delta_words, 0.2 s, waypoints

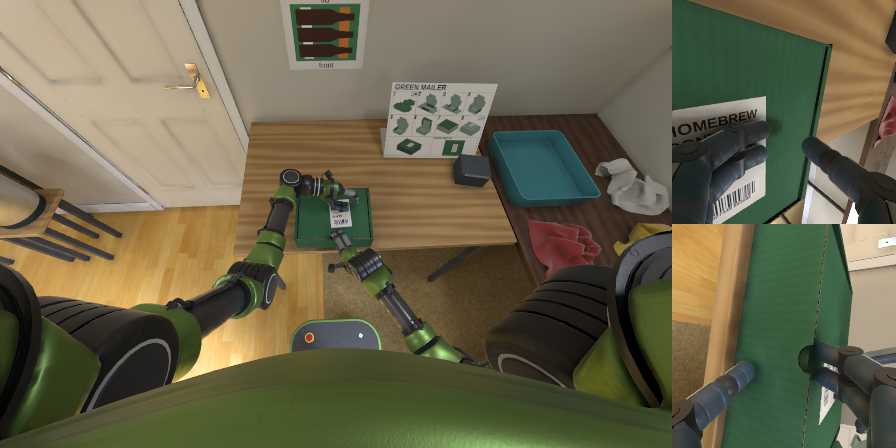R 20 824 345, -39 50 78, -22 -87 44, 51, tips 0 -34 145, 12 34 147, -12 34 147. L 65 777 473, 64 77 1, 77 -64 2, 27, tips 0 24 145, 12 -20 146, -12 -21 146. Base. Camera 883, 1 89 45, 100 -2 0

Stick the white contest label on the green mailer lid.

R down 2 tipaway 0 close 2t500500500i500498500m500499500 L left 19 down 2 away 17 tipaway 0 open 6t500500500i500493502m500495501 B500500500
